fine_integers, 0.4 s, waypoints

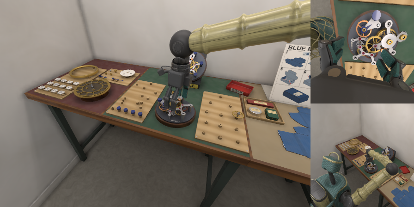R 622 8 97, 0 0 -100, 91 -42 -1, 96. Base. Camera 135 14 452, 78 14 -61, 17 -99 0
62223,829,9652,-26385,-16955,31,9646,0,0,0

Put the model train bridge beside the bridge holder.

62338,-4129,8130,-26785,-16466,154,9653,3,0,-3
